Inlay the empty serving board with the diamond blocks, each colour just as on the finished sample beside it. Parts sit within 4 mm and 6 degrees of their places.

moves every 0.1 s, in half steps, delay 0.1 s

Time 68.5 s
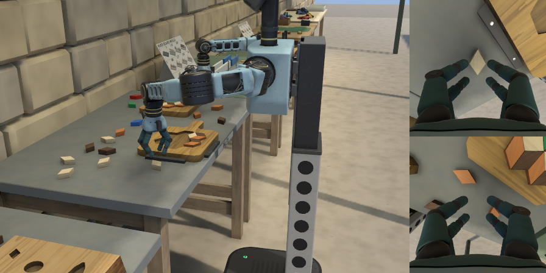C520 R495635775500600500476500597031t519476631i519523631m481524631r481476631e571579788 L452646617500600500586500551031t518524631i519477631m481476631r481524631e491574554

R500500497
hold
hold
hold
L503526497i500501500r500499500
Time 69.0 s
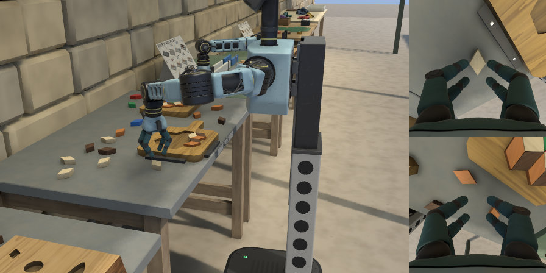C520 R495635775500600500476500597031t519476631i519523631m481524631r481476631e570579788 L452646617500600500586500551031t518524631i519477631m481476631r481524631e491574554

L503550497t500496499i500506499m500506499r500493498
L503556497t501500500i500501500m500500501r500499500e488510511
L501542499t500496500i500506499m500506499r500494499
R501498499 L501524499500500500500t500500501i500499501m500499501r500501501
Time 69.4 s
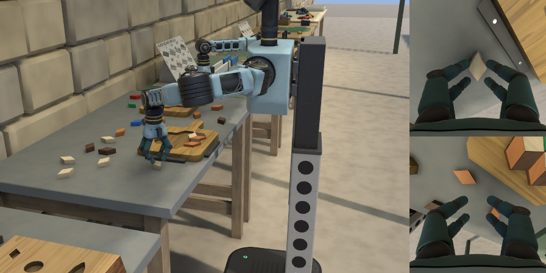C520 R494635775500600500476500597031t519476631i519523631m481524631r481476631e570580788 L452654617500600500586500551026t519522631i519480631m481479631r481520631e490575555

hold
Lt500501500
Lm500499500r500502500
Li500499500
Lt500495500i500506500m500506500r500495500
Lm500505500r500495500
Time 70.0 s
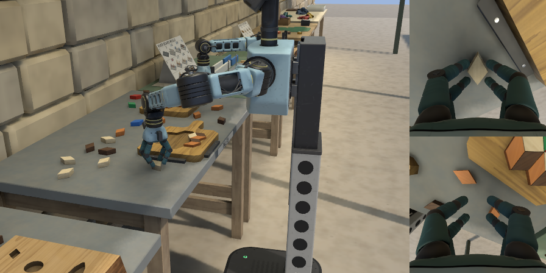C520 R495635775500600500476500597031t519476631i519523631m481524631r481476631e570580788 L452656617500600500586500551027t518521631i519479631m481479631r481522631e490576555

L503502497t500495500m500505500r500495500
Lt500495500i500506500m500506500r500495500
Lt500495500i500506500r500495500
L503500500t500499500i500502500m500501500r500499500
